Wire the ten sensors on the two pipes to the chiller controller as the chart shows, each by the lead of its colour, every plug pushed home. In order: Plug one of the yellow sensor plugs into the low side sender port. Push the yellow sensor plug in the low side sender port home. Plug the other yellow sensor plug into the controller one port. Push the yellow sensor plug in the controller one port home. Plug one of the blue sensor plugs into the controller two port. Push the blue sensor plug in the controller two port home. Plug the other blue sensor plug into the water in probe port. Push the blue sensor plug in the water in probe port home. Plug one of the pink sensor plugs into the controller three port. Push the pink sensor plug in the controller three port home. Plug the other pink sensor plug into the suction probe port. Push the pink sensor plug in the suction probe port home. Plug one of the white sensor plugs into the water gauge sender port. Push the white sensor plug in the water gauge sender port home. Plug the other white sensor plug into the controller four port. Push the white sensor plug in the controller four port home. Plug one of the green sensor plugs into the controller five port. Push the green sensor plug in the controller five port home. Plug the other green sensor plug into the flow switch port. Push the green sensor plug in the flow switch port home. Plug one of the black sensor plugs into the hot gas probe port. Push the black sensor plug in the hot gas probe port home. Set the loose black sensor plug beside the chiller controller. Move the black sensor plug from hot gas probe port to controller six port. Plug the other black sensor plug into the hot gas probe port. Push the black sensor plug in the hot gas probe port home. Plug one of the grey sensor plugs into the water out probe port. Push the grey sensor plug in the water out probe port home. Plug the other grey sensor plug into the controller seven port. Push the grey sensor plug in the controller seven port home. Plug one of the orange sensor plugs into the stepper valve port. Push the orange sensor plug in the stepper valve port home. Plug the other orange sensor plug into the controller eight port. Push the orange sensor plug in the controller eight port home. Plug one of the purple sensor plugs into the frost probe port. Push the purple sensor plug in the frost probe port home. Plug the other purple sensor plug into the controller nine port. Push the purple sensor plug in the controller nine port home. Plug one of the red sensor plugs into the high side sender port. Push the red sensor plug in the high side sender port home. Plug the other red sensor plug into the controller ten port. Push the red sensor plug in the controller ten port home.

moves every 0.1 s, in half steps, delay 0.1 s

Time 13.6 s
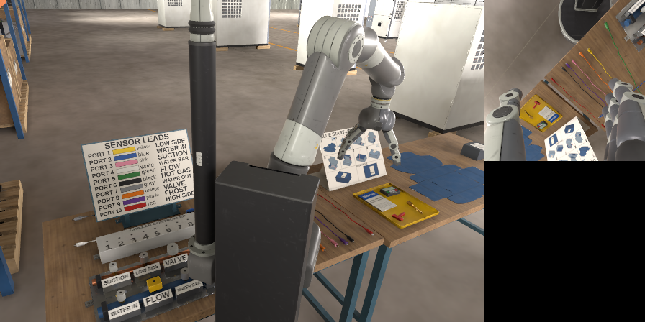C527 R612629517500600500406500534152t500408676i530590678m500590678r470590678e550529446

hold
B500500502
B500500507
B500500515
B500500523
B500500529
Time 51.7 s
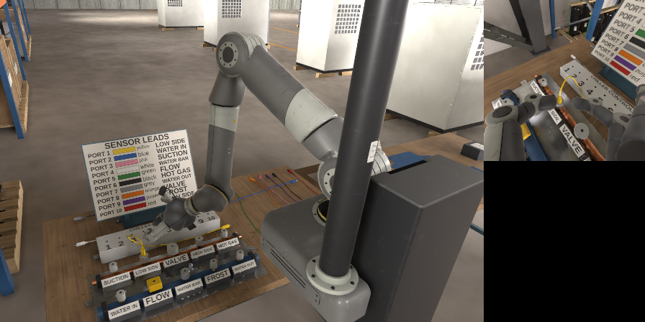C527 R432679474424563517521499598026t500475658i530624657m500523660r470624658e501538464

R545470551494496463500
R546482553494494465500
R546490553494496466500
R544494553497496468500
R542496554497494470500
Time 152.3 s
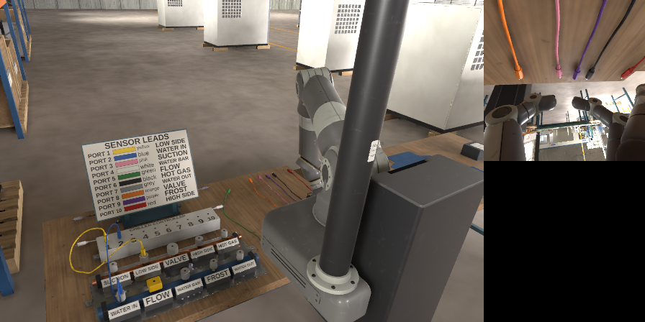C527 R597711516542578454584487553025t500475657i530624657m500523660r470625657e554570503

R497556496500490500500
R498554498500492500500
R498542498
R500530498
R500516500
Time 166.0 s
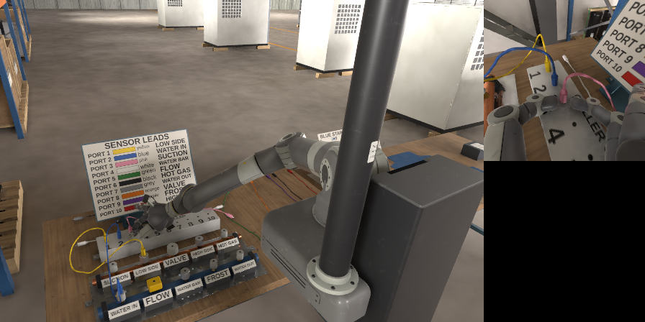C527 R403710504417555498498501600019t500478657i530622659m500520660r470620661e545619500

R494494499i500504497
R489492498
R489492498i500502498
R491494497
hold
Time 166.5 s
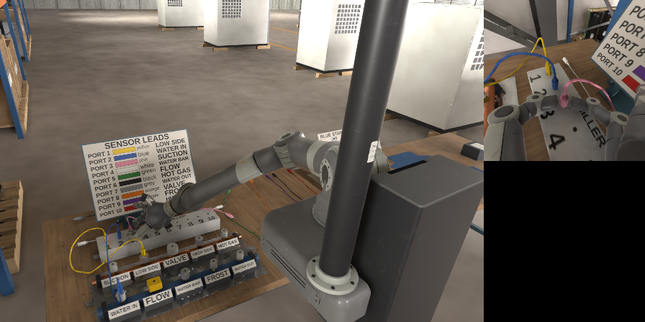C527 R401708504417555498498501600019t500478657i530625657m500520660r470625657e543619500

R500498500
hold
hold
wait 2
Rt500505500m500496500
hold
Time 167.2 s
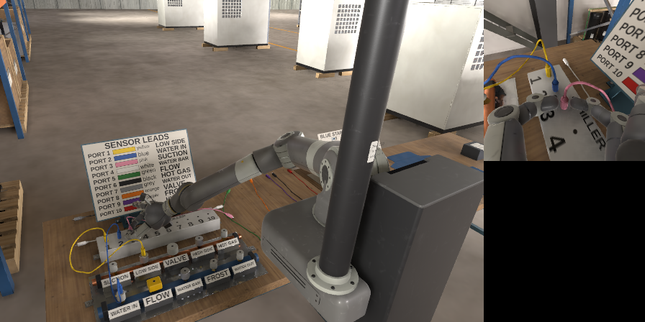C527 R401708504417555498498501600018t500478657i530625657m500520660r470625657e543619500

Rm500495500
Rt500504500m500495500
Rt500501499i500499501m500496498
Rt500507495i500494505m500487492r500497503
Rt500512492i500493506m500478486r500493506
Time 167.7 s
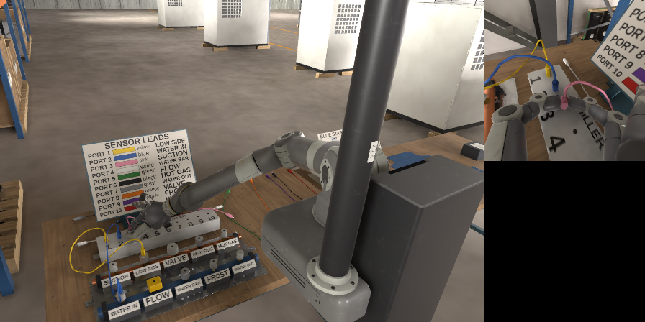C527 R401708504417555498498501600010t500482658i530624657m500515660r470625657e543619500

Rt500514491i500493506m500476484r500493506
R500500500t500515491i500492506m500476485r500492506
R502504500t500515492i500492506r500492506
R502508500i500492506r500492506
R502516500i500492505m500476485r500492505
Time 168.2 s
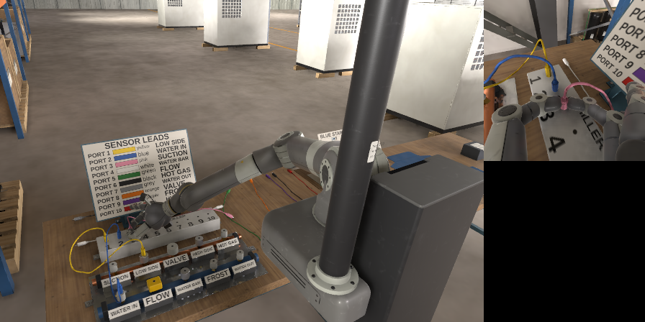C527 R401708504416555498498501600007t500484656i530613667m500514658r470614666e543619500

R502520500i500492505r500492505
R502522500r500493504
R502522500i500494503r500492504
R502516500
Ri500495502r500494503
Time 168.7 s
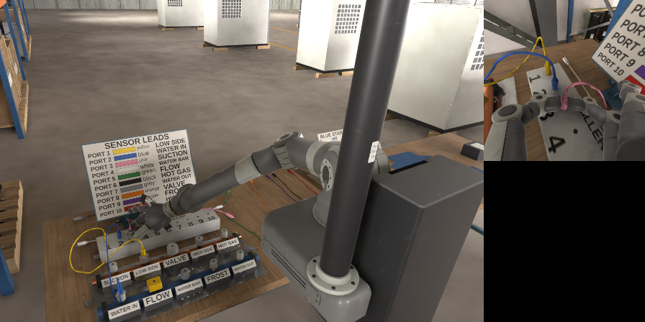C527 R401709504416555498498501600007t500484656i530601673m500514658r470601673e542619499

Ri500495502r500494503
Ri500495502
hold
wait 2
R502508500
R502500500
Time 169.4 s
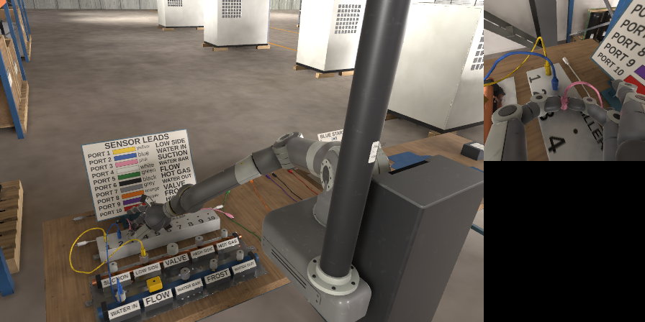C527 R401709504416555498498501600007t500484656i530595676m500514658r470595676e542619499

R502498500
R500496500
R500496500
hold
hold
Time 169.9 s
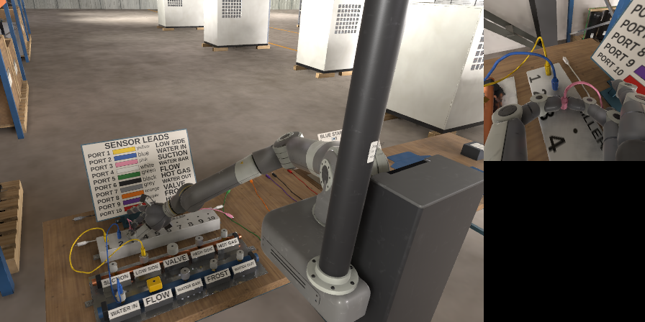C527 R401709504417555498498501600007t500484656i530595676m500514659r470595676e543619499

hold
R502494500
hold
Rt500516491m500475484r500499500
hold
R500494500
hold
